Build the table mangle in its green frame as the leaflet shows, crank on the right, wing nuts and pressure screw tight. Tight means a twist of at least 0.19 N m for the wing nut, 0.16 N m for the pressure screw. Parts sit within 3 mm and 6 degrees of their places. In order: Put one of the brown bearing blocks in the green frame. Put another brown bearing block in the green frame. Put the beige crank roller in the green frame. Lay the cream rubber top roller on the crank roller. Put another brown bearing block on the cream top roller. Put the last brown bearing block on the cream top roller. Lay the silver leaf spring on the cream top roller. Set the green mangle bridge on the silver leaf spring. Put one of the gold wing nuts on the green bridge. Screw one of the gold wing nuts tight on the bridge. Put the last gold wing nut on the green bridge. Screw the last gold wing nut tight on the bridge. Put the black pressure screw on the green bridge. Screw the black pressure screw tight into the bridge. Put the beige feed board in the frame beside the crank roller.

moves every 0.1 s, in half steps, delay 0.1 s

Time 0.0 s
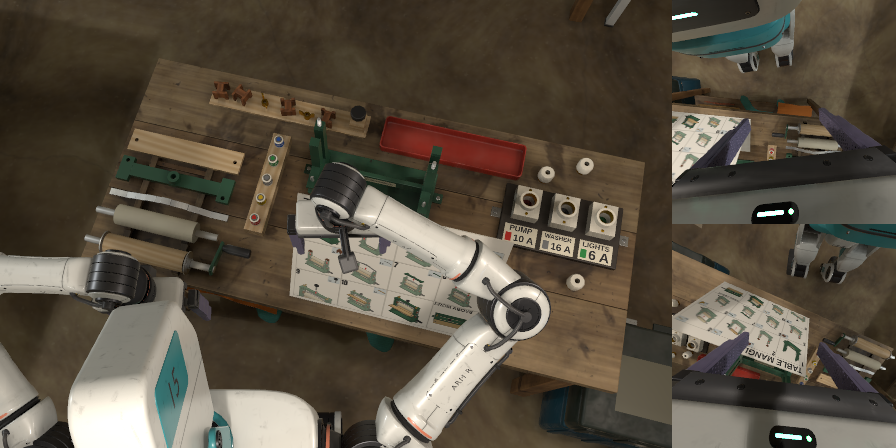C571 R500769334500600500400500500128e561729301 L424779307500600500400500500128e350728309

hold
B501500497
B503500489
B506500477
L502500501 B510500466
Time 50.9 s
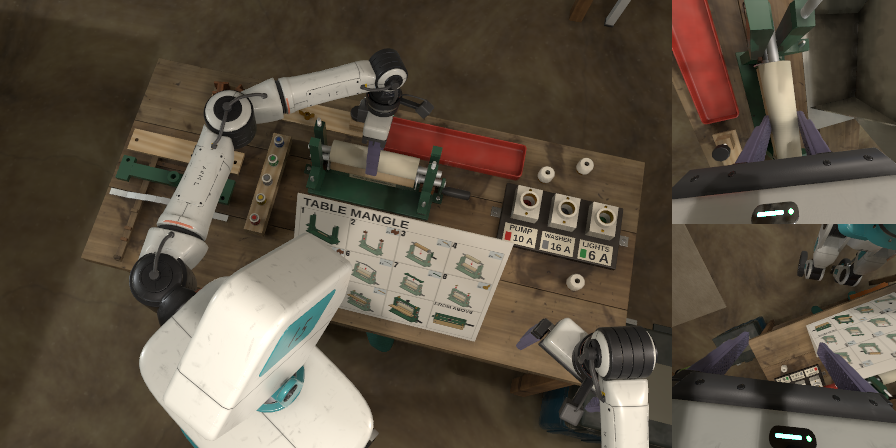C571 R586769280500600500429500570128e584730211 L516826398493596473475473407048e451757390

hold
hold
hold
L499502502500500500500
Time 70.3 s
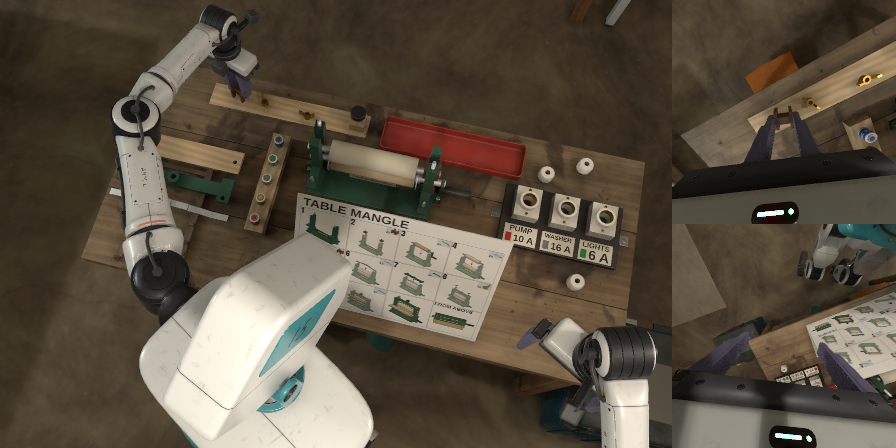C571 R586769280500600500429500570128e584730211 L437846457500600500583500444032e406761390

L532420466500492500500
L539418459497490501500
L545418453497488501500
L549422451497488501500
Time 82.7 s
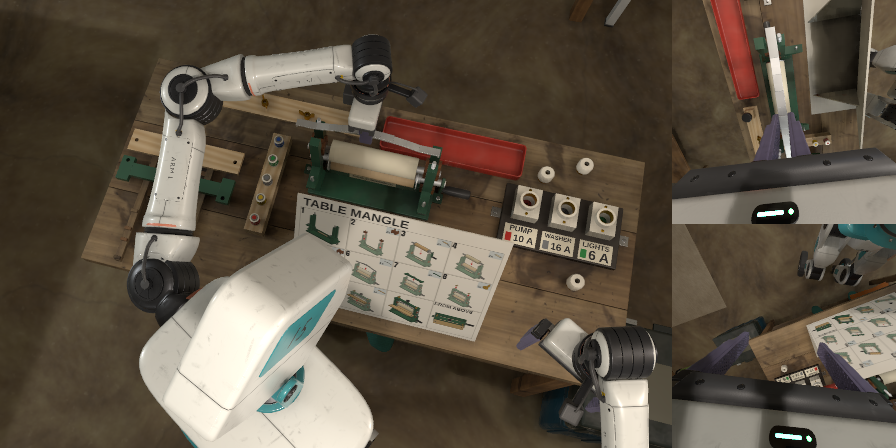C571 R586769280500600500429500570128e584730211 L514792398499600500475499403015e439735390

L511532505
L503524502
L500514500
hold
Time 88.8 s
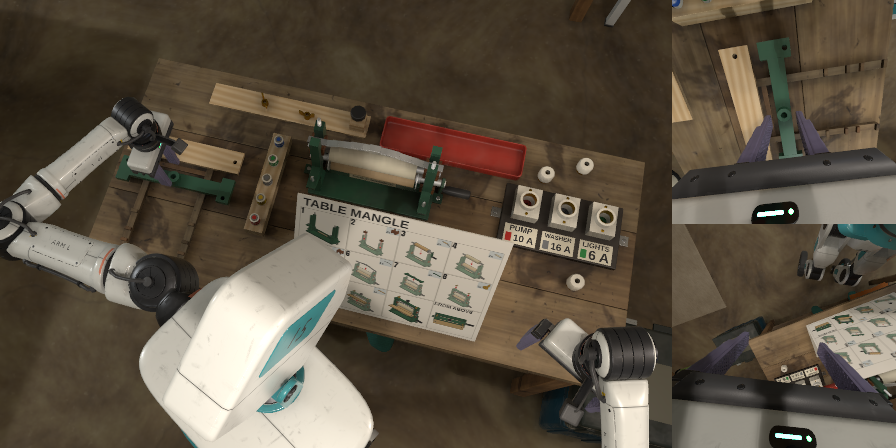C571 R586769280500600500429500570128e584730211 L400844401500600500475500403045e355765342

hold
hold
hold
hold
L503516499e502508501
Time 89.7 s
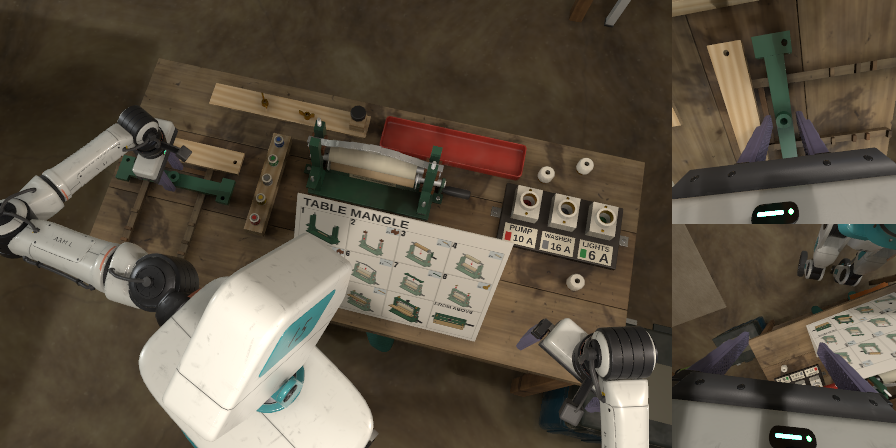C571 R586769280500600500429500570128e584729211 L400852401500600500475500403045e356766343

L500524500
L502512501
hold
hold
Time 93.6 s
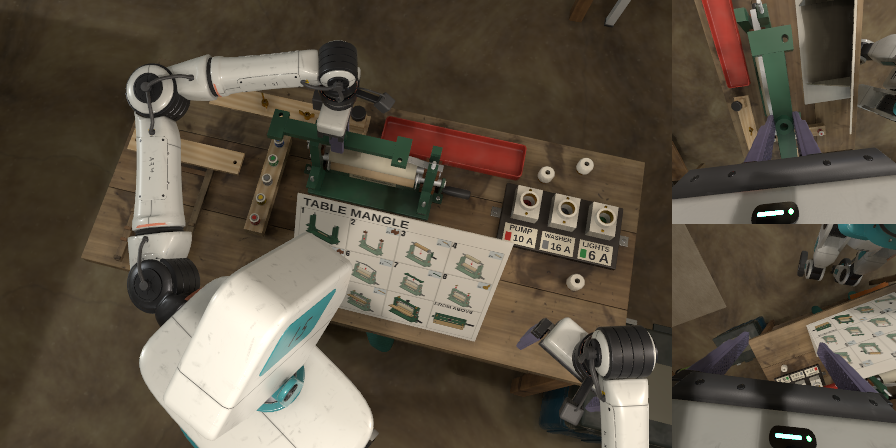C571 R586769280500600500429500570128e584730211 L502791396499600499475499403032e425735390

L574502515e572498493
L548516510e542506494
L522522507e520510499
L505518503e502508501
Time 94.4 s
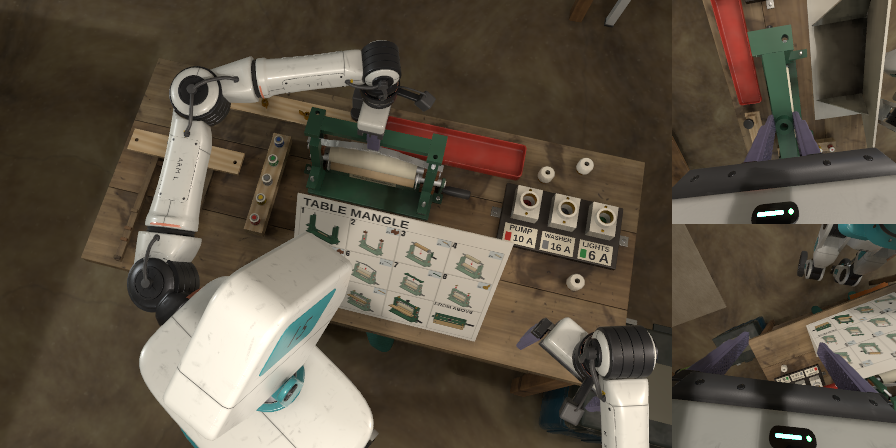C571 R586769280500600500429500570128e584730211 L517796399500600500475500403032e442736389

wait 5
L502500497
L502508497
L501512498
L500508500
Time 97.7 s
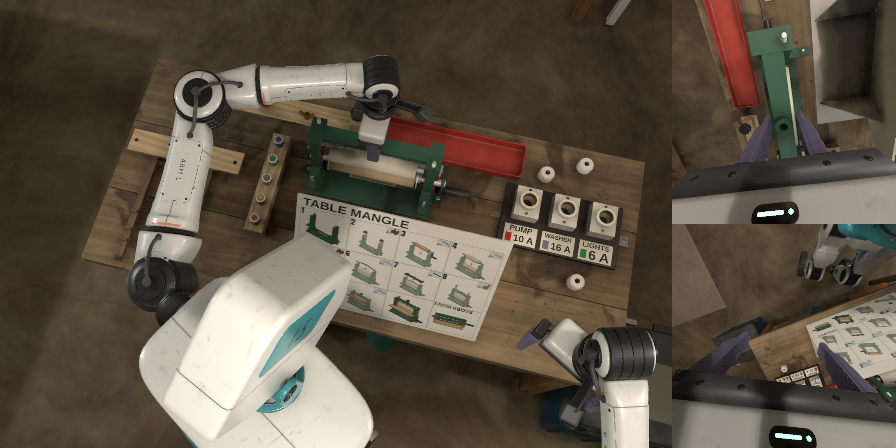C571 R586769280500600500429500570128e584730211 L517806399500600500475500403044e442740390

L500480500
L499458504500498500500
L496446514500494500500
L489450524500488500500
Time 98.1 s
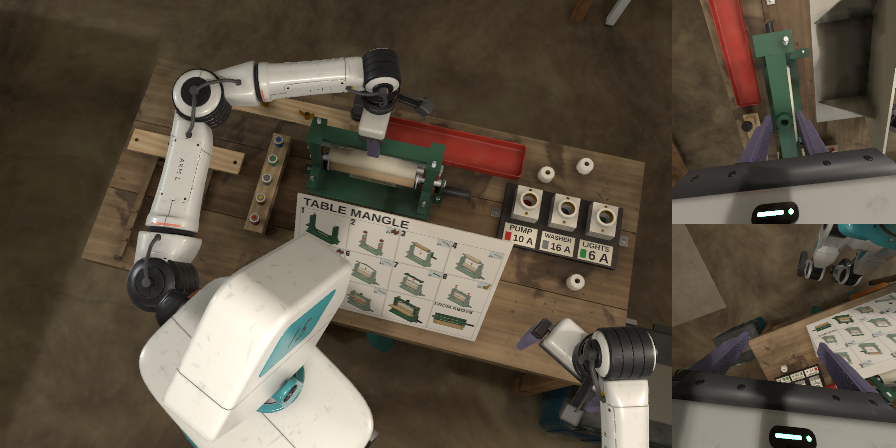C571 R586769280500600500429500570128e584730211 L517800399500600500476500403044e442738390

L484466539500478500500e493480496
L480484552500470500503
L478500555500468500500
L478510555500466500500
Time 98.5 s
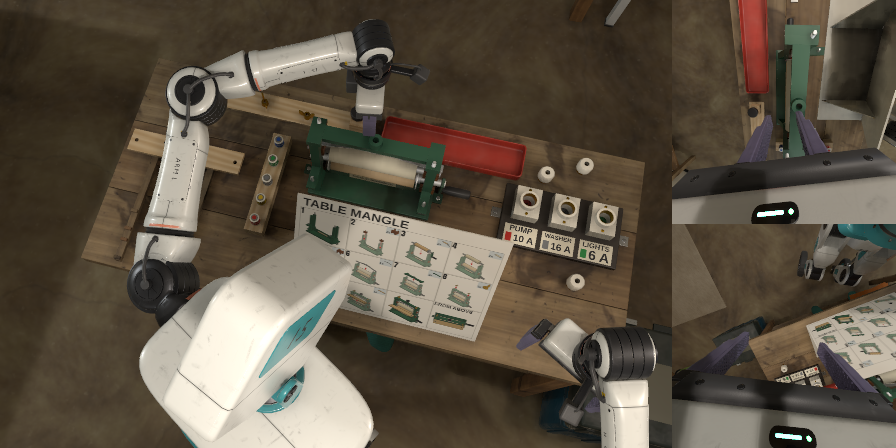C571 R586769280500600500429500570128e584730211 L513794409500600500494500400044e441735389

L476516554502466501500
L475520553502466501500
L473524552500466500500
L472528549500466500500
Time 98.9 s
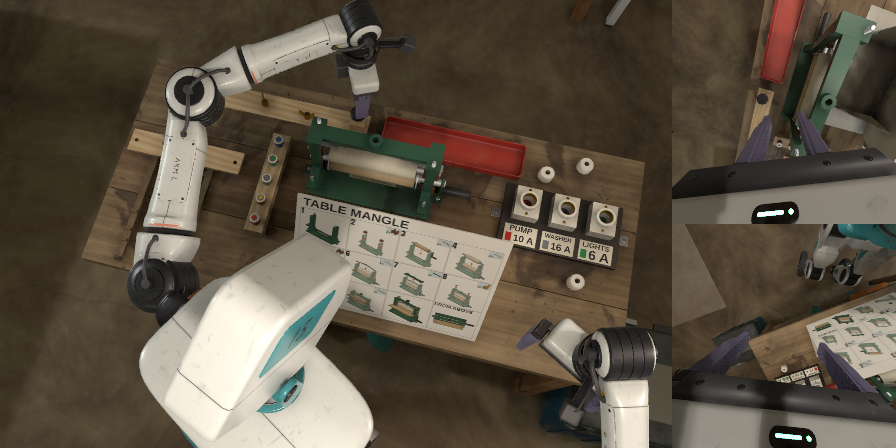C571 R586769280500600500429500570128e584730211 L508798421500600500520500402047e440737390

L473530544502466501500
L472534542502466501503
L471536541501466498500
L469538540501466498504
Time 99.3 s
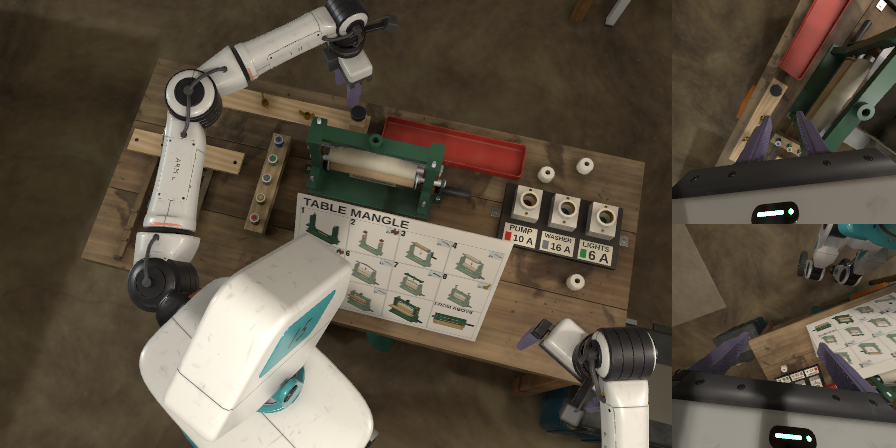C571 R586769280500600500429500570128e584730211 L502805430500600500545500411047e438741391

L470540535500466500500
L469542532502464501500
L468544527502466501500
L467546524500466500500
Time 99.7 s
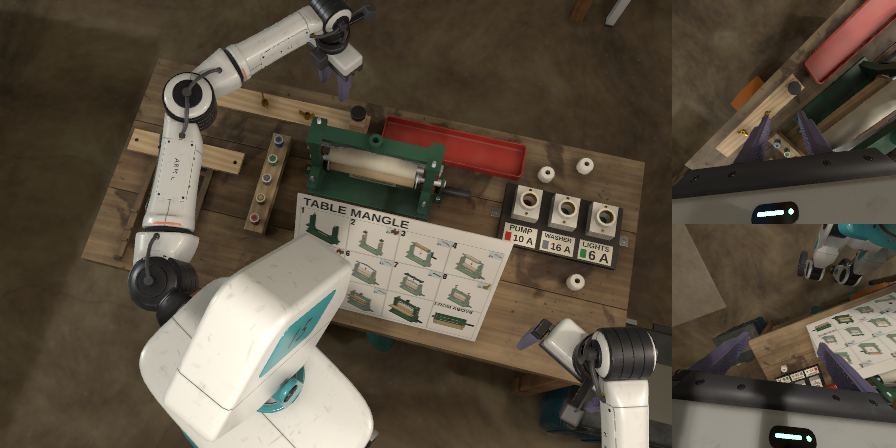C571 R586769280500600500429500570128e584730211 L494814438500600500568500426051e436745392

L465548520500466500500
L467548517501466498500
L468548512501466498500
L465550510500466500500
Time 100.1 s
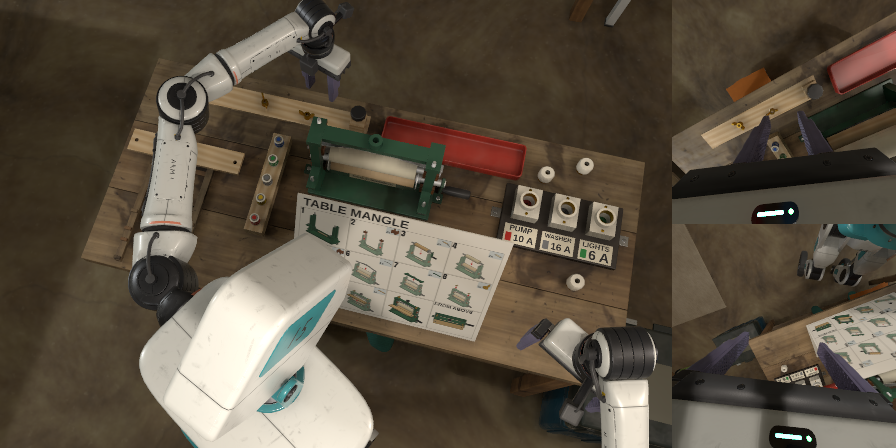C571 R586769280500600500429500570128e584730211 L487825442500600500585500447051e431750393

L462554506500468500500
L463556502500470500500
L471548500500476500500e481512500
L483536501500486500500e493508500
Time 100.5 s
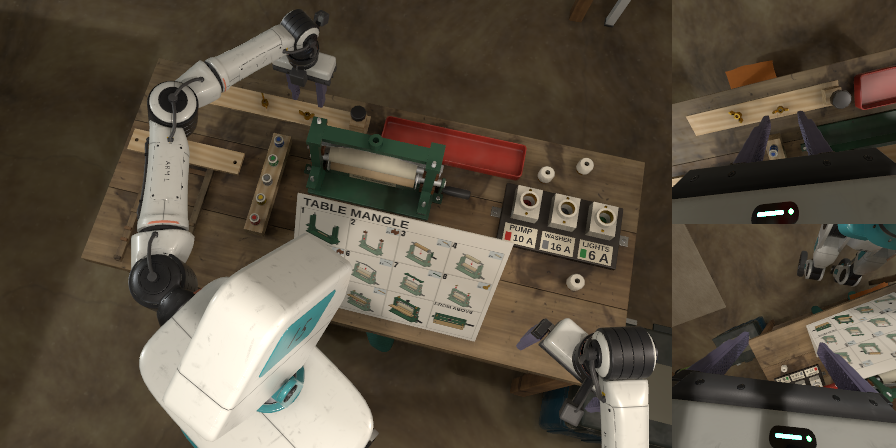C571 R586769280500600500429500570128e584730211 L479837443500600500595500469051e426754393

L492526502500494500500e497506501
L496522499
L498512499
L500504500
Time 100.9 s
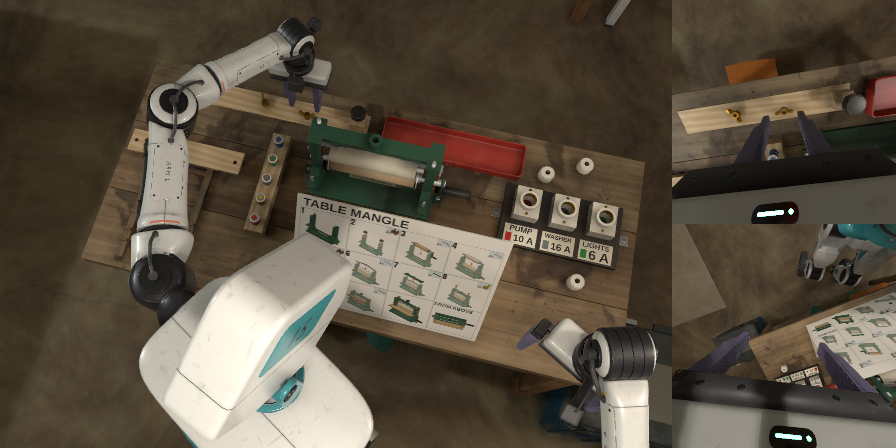C571 R586769280500600500429500570128e584730211 L477843443500600500596500473051e425756393

hold
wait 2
L500516500502500501500
L501532498
L501540498
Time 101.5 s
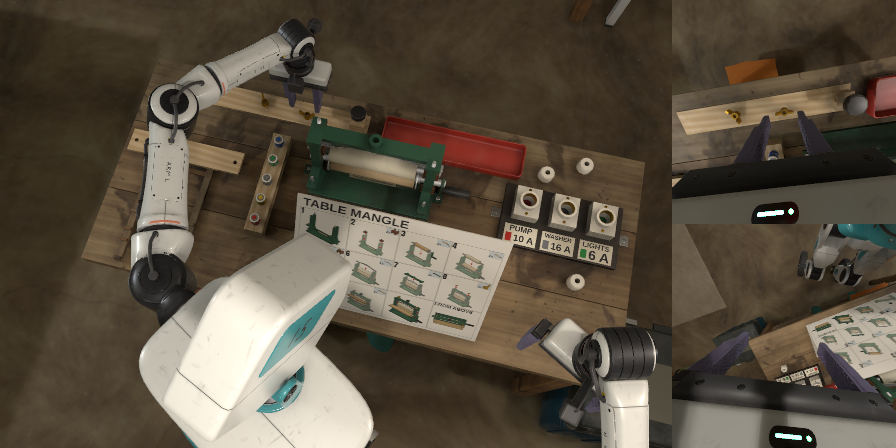C571 R586769280500600500429500570128e584730211 L477844443500600500596500473051e425757393

L500538500
L500532500
L502522501
L500512500
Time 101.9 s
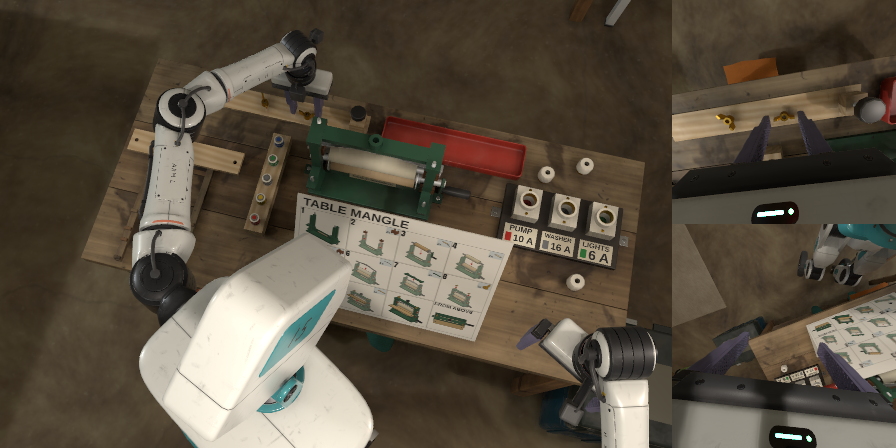C571 R586769280500600500429500570128e584730211 L477852443500600500596500473051e427760393

hold
hold
L500500500500500500460
L500500500500500500460
L500500500500500500460
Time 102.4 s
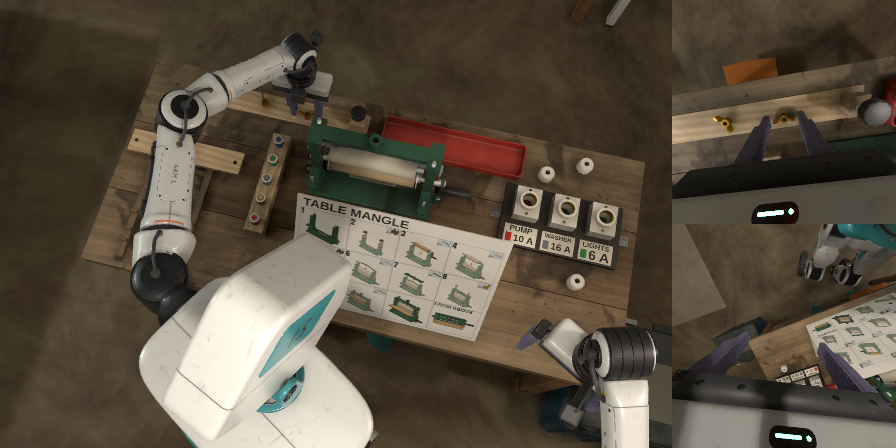C571 R586769280500600500429500570128e584730211 L477854443500600500596500473051e427761393

hold
L500498500500500500460
L500500500500500500490
L500500500500500500490
L500500500500500500490
hold
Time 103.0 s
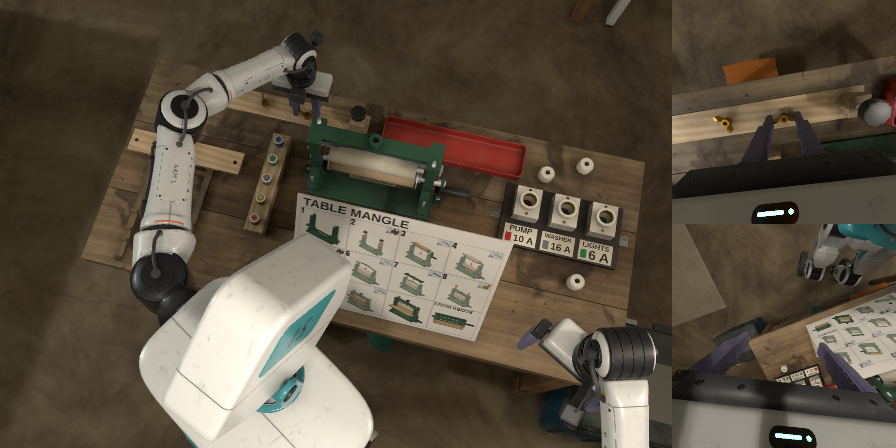C571 R586769280500600500429500570128e584730211 L477854443500600500596500473039e427761393

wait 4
L500476500
L501452498500498500500
L502434494500488500500
L503426488500478500500
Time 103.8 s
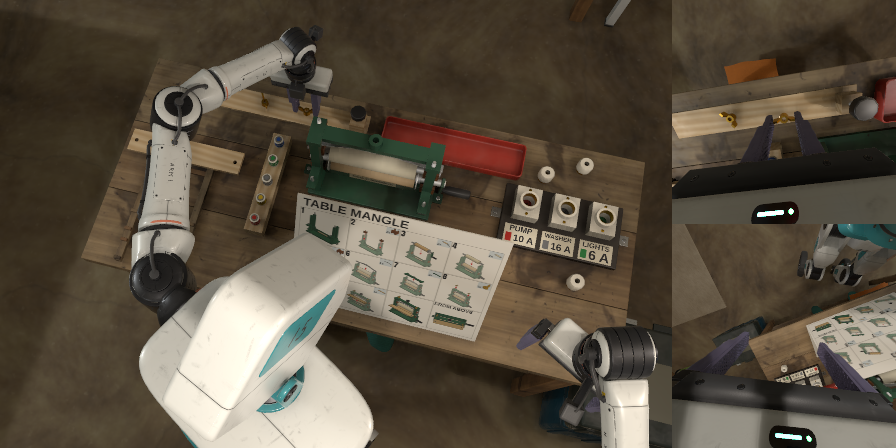C571 R586769280500600500429500570128e584730211 L478847443500600501597500475039e426759393

L504420486500472500500
L507418483497468501500
L506422480497466501500
L507428478500466500500
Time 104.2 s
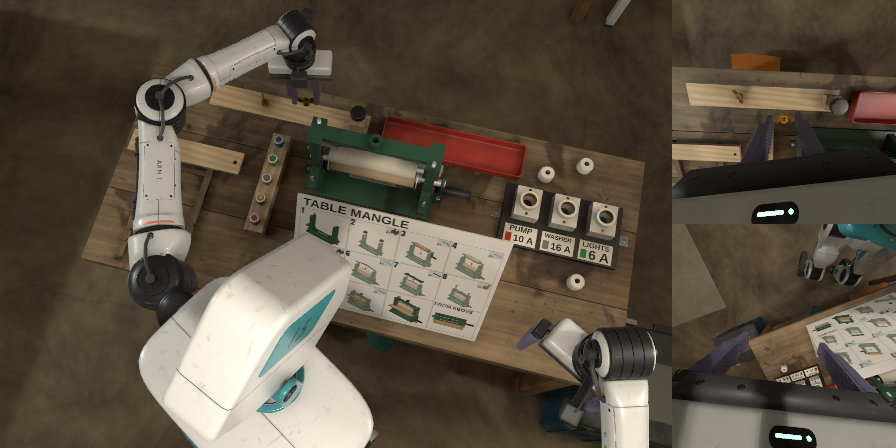C571 R586769280500600500429500570128e584730211 L479829440500600500600500497039e421751393

L507430478500466500500
L507428476497466501500
L509430472497466501500e494468494
L510432471500466500500e496468495
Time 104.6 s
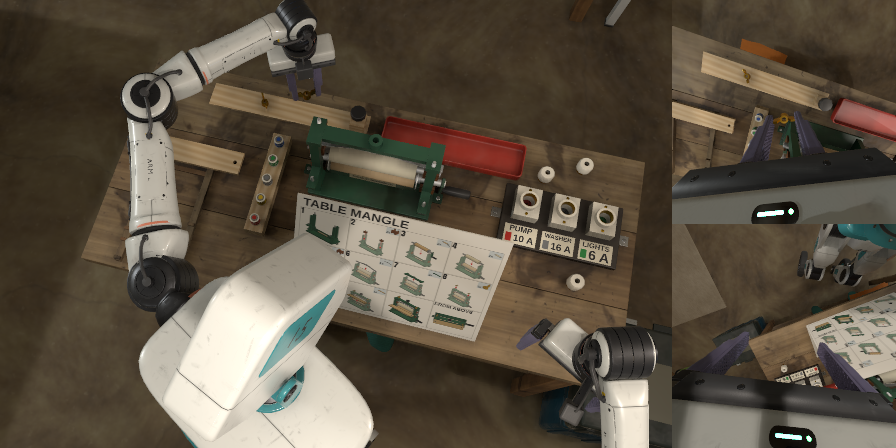C571 R586769280500600500429500570128e584730211 L480813435500600500597500524039e418745392

L509434468500466500500e499468494
L512436464497466501500
L513440458497466501500
L516444453500466500500
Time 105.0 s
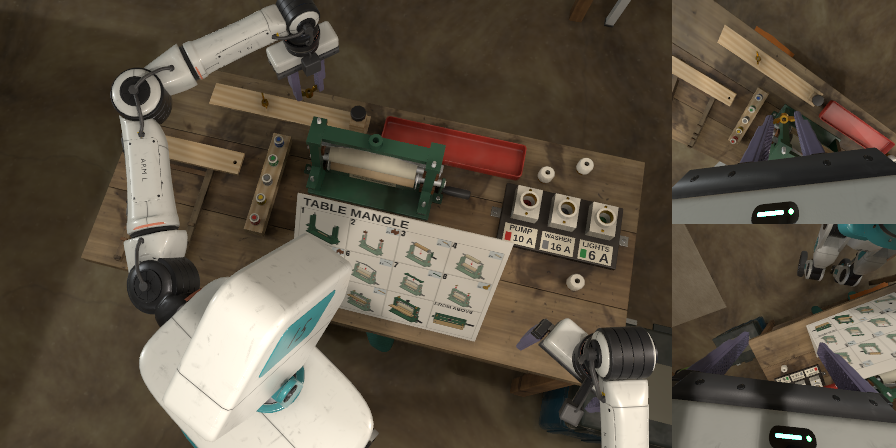C571 R586769280500600500429500570128e584730211 L483798427500600500587500548039e417738390

L517450449500468500500
L516460446499470502500
L516484451497476501500
L514504461498486499500
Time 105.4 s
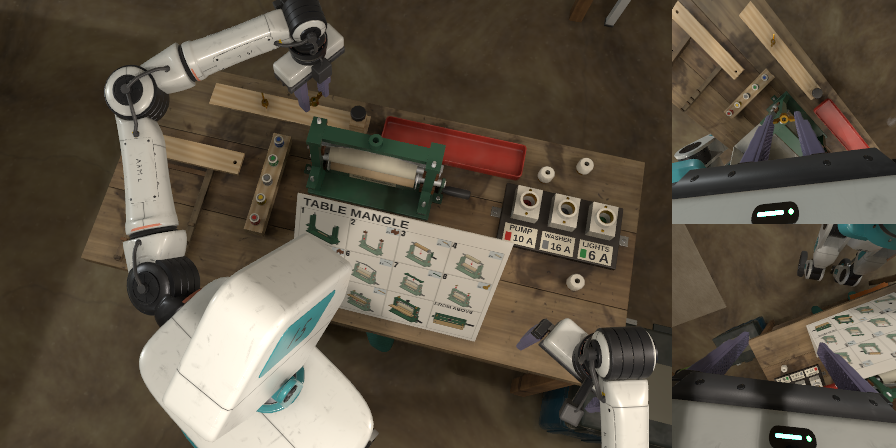C571 R586769280500600500429500570128e584730211 L486788416500600501573500568039e417733389

L507518478498494499500
L502522494
L500514500
L500504500500500500500
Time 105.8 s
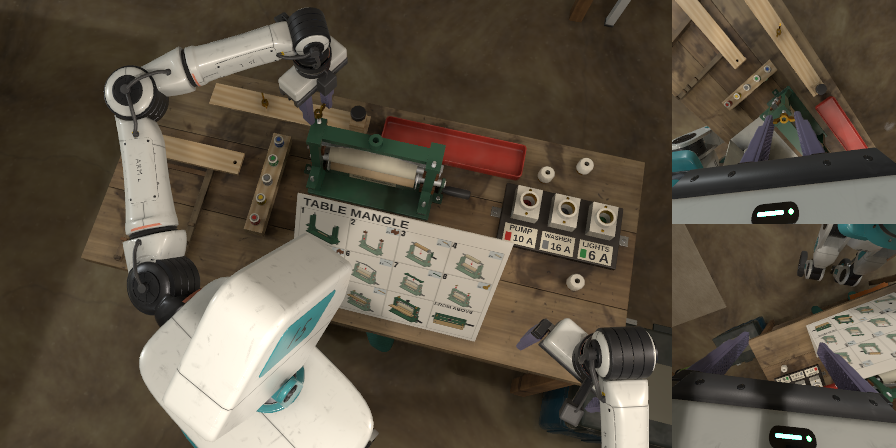C571 R586769280500600500429500570128e584730211 L488792412500600500570500571039e417734389

hold
hold
hold
L500510500
L500520500502500501500
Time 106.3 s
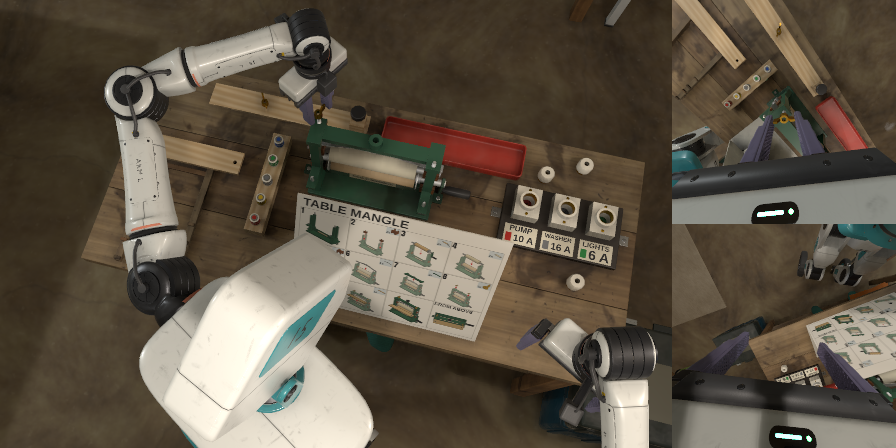C571 R586769280500600500429500570128e584730211 L488792412500600500570500571039e416734389

L500522500
L500518500
L500516500
L500516500
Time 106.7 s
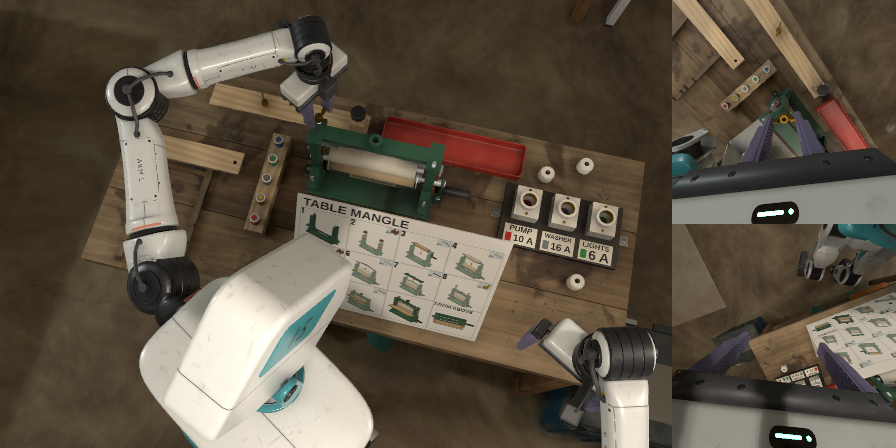C571 R586769280500600500429500570128e584730211 L488796412499600501570500571039e416736390

L500510500500510500500
L500504500500524500500
L500504500500558500500
L500504500500592500500e497504501
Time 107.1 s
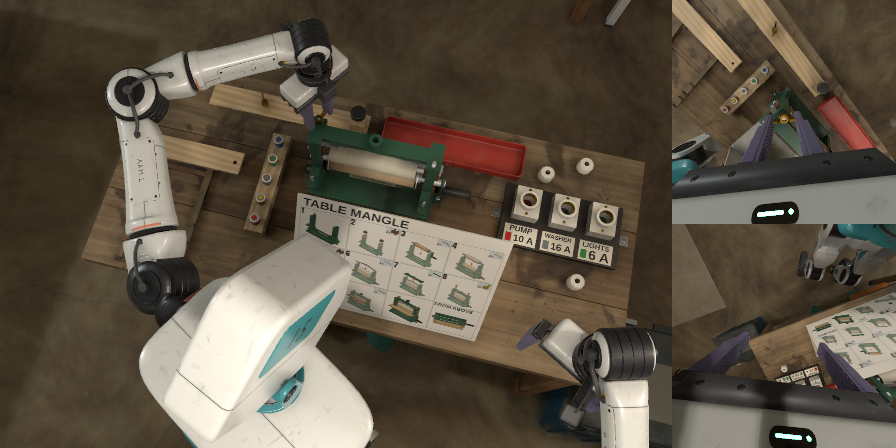C571 R586769280500600500429500570128e584730211 L488798412500600501576500565039e416736390

L500504500500606500500
L500504500500610500500
L500504500499610502500
L500504500499610502500e500502500
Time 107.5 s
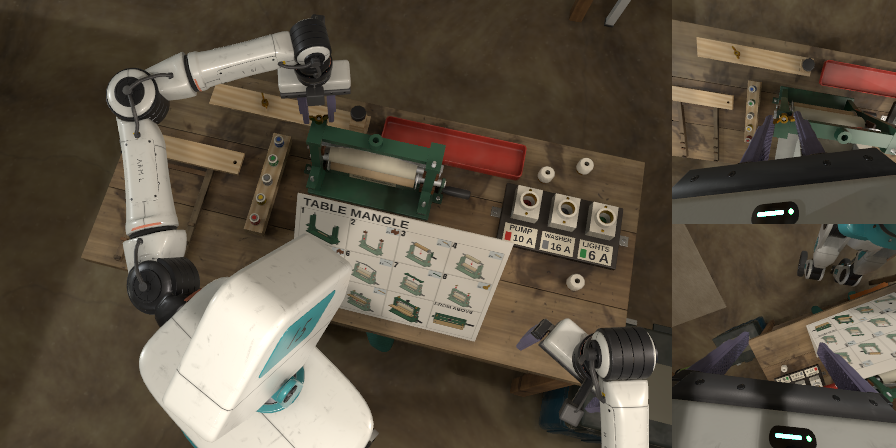C571 R586769280500600500429500570128e584730211 L488798412500600501600500495039e416738390

L500504500500610500500
L500504500500602500500
L500504500499562502500
L500504500499522502500
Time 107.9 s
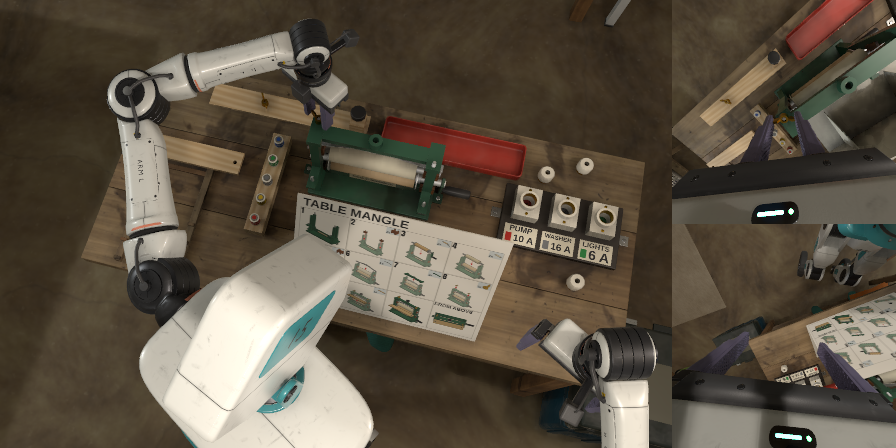C571 R586769280500600500429500570128e584730211 L488798412500600501566500424039e416739390

hold
hold
L500500500
hold
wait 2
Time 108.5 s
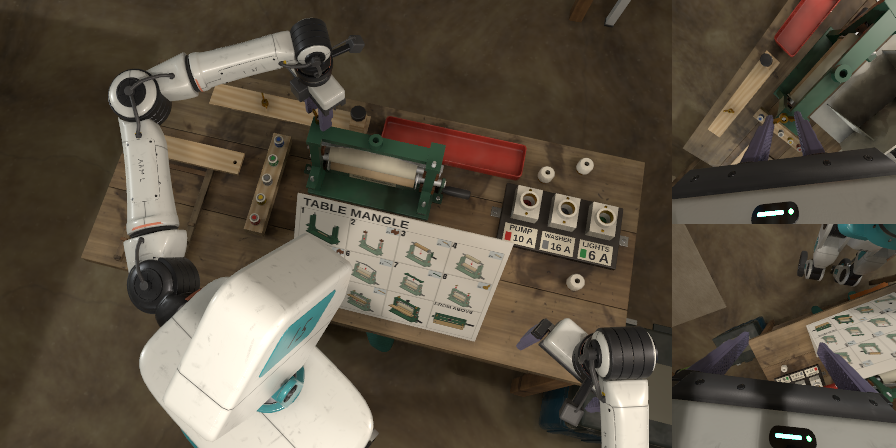C571 R586769280500600500429500570128e584730211 L488798412500600500558500419039e416739390

L500500500500500500514
L500500500500500500511
hold
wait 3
L502500501
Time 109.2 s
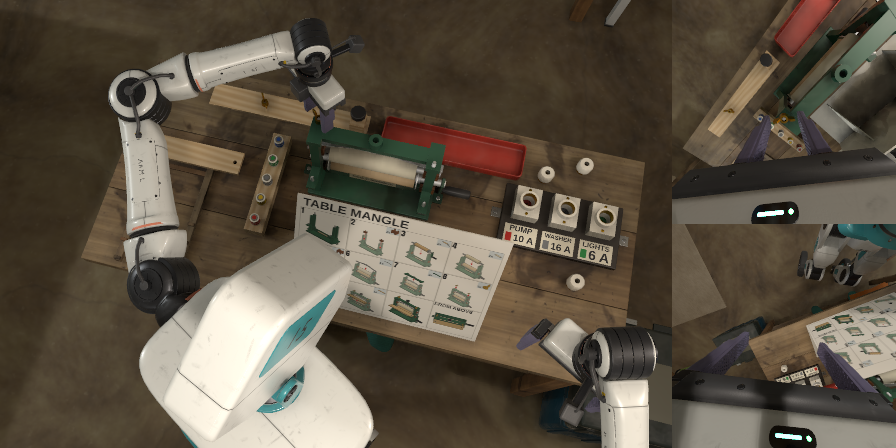C571 R586769280500600500429500570128e584730211 L488798412500600500558500419050e416739390

L512500510
L526500519
L534500506
L537500484
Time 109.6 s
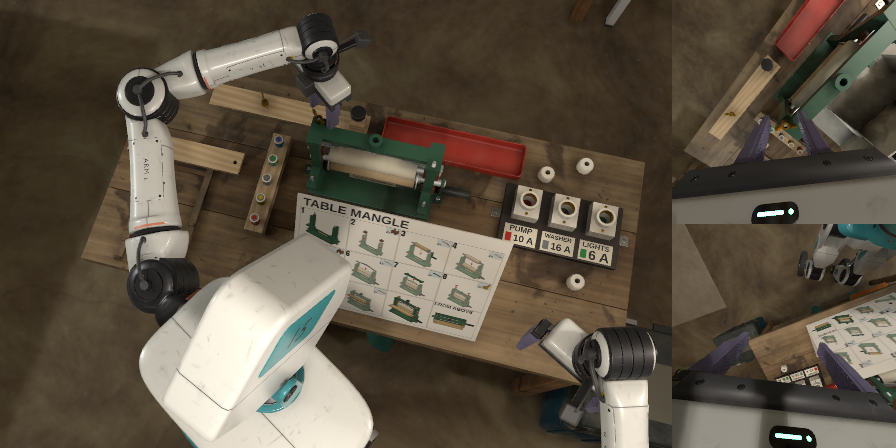C571 R586769280500600500429500570128e584730211 L491798414499600500558500419050e420739391

L529500467
L519502457
L500500457
L483500460
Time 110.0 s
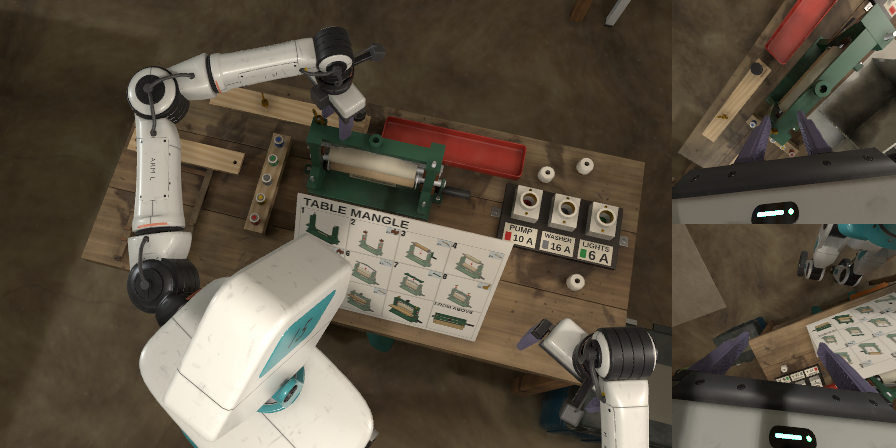C571 R586769280500600500429500570128e584730211 L497798406499600501558501419050e424738391

L464500467
L456498480
L461500501
L468502520
